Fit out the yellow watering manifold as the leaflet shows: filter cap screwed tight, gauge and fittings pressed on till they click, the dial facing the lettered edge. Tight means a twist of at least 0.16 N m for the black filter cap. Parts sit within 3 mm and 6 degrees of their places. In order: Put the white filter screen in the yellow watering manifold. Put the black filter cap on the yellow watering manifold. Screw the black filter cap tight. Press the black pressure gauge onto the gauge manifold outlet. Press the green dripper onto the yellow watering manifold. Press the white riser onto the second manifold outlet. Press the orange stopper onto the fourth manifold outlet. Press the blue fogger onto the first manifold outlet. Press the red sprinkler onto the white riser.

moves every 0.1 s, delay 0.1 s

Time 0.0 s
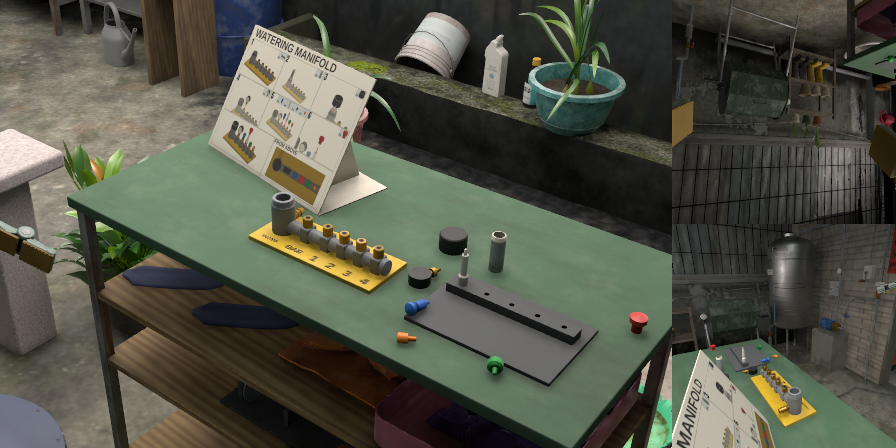C531 R407661470590539481524491597176e327511502

hold
B501500503
B505500510
B510500520
B516499531
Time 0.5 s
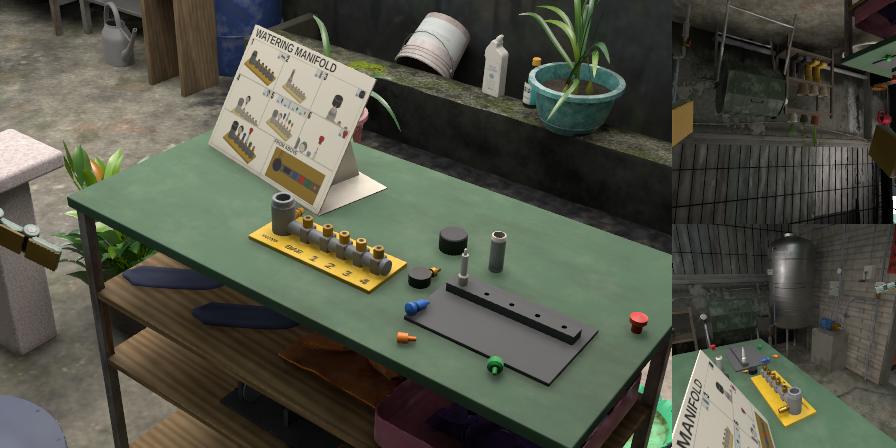C531 R410661472590539482523491597176e328511502

B522499541
B527499551
B531497559
B535495566
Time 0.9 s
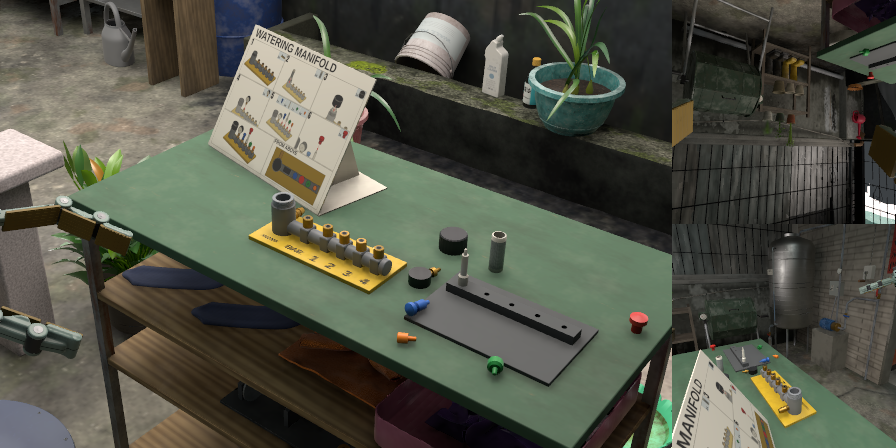C531 R436661482592539494510491599176e348511502

B539493572
B542490578
B543487581
B544484583
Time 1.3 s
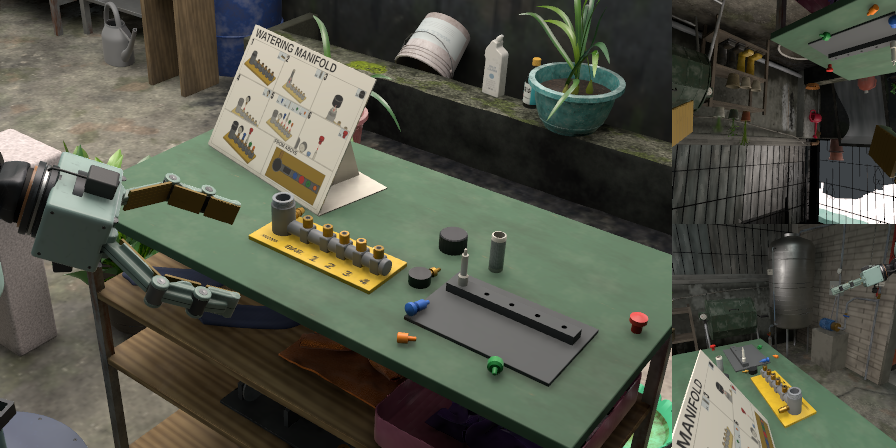C531 R473661503591539513490491599176e382511505

B544482584
B543479584
B540477583
B537476580
